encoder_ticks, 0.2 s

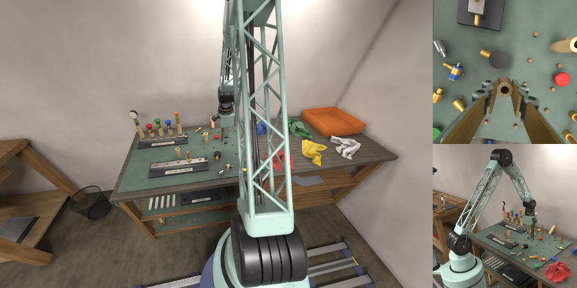R joints 40 36 118 -1 25 -96, 536 -432 114, 1 -1 -100, 83 -56 1, 28. Torso joints 149. Base. Head -45 41. Camera 39 150 766, 53 -53 -66, -71 -70 0
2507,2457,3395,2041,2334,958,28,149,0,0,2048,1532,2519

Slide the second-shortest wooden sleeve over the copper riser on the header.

2467,2419,3407,2043,2365,962,0,149,0,0,2048,1532,2519
